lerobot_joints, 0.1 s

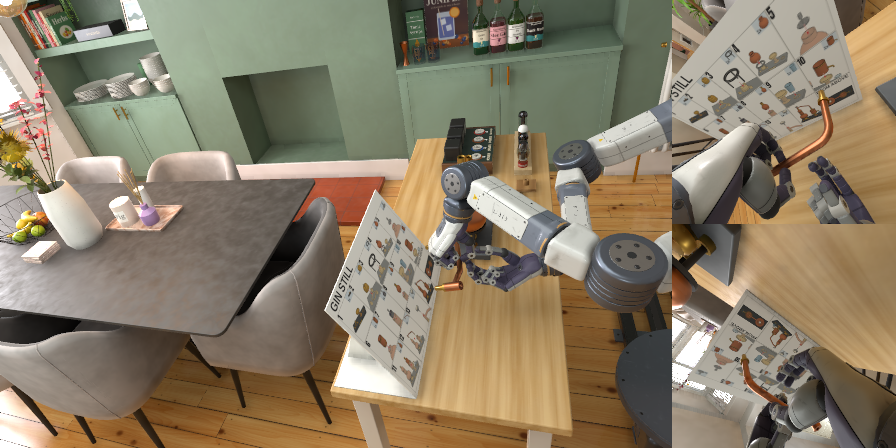R joints 65 -3 -97 84 -20 -78 -76, 614 153 157, 86 9 51, 48 20 -85, 30, tips 15 24 124, 24 69 125, 6 69 125, -10 40 66, -22 39 60. L joints 88 30 -77 71 70 -96 49, 643 197 174, -40 3 -91, -89 -22 39, 1, tips 18 -34 106, 19 -56 107, 6 -45 63, -10 -42 56, -22 -42 51. Torso joints 565. Base. Camera 542 976 899, 36 -74 -58, -93 -29 -21
{"right_j1.pos": 65.1, "right_j2.pos": -3.0, "right_j3.pos": -97.0, "right_j4.pos": 83.8, "right_j5.pos": -19.8, "right_j6.pos": -77.9, "right_j7.pos": -76.0, "right_grip.pos": 31, "right_thumb_x.pos": 15.4, "right_thumb_y.pos": 24.3, "right_thumb_z.pos": 124.1, "right_index_x.pos": 23.9, "right_index_y.pos": 69.1, "right_index_z.pos": 125.5, "right_middle_x.pos": 6.1, "right_middle_y.pos": 69.1, "right_middle_z.pos": 125.1, "right_ring_x.pos": -9.9, "right_ring_y.pos": 40.2, "right_ring_z.pos": 66.1, "right_little_x.pos": -21.6, "right_little_y.pos": 39.3, "right_little_z.pos": 59.8, "left_j1.pos": 88.0, "left_j2.pos": 29.7, "left_j3.pos": -77.4, "left_j4.pos": 71.5, "left_j5.pos": 69.6, "left_j6.pos": -96.5, "left_j7.pos": 49.2, "left_grip.pos": 1, "left_thumb_x.pos": 17.6, "left_thumb_y.pos": -34.4, "left_thumb_z.pos": 105.9, "left_index_x.pos": 18.6, "left_index_y.pos": -56.3, "left_index_z.pos": 107.4, "left_middle_x.pos": 6.2, "left_middle_y.pos": -44.8, "left_middle_z.pos": 62.7, "left_ring_x.pos": -10.0, "left_ring_y.pos": -42.2, "left_ring_z.pos": 56.1, "left_little_x.pos": -22.0, "left_little_y.pos": -42.0, "left_little_z.pos": 50.9, "t1.pos": 564.6, "forward.pos": 0.0, "left.pos": 0.0, "turn_left.pos": 0.0}

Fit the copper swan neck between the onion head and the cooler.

{"right_j1.pos": 64.2, "right_j2.pos": -3.7, "right_j3.pos": -91.7, "right_j4.pos": 82.2, "right_j5.pos": -17.3, "right_j6.pos": -76.3, "right_j7.pos": -80.8, "right_grip.pos": 31, "right_thumb_x.pos": 15.5, "right_thumb_y.pos": 24.1, "right_thumb_z.pos": 124.1, "right_index_x.pos": 23.2, "right_index_y.pos": 69.3, "right_index_z.pos": 125.5, "right_middle_x.pos": 6.1, "right_middle_y.pos": 69.2, "right_middle_z.pos": 125.1, "right_ring_x.pos": -9.9, "right_ring_y.pos": 40.2, "right_ring_z.pos": 66.1, "right_little_x.pos": -21.3, "right_little_y.pos": 39.3, "right_little_z.pos": 59.1, "left_j1.pos": 88.0, "left_j2.pos": 29.7, "left_j3.pos": -77.4, "left_j4.pos": 71.5, "left_j5.pos": 69.6, "left_j6.pos": -96.5, "left_j7.pos": 49.2, "left_grip.pos": 0, "left_thumb_x.pos": 18.4, "left_thumb_y.pos": -41.7, "left_thumb_z.pos": 101.6, "left_index_x.pos": 20.1, "left_index_y.pos": -48.4, "left_index_z.pos": 102.5, "left_middle_x.pos": 6.2, "left_middle_y.pos": -44.8, "left_middle_z.pos": 62.6, "left_ring_x.pos": -10.4, "left_ring_y.pos": -41.7, "left_ring_z.pos": 56.8, "left_little_x.pos": -21.5, "left_little_y.pos": -41.6, "left_little_z.pos": 51.1, "t1.pos": 564.0, "forward.pos": 0.0, "left.pos": 0.1, "turn_left.pos": 0.0}
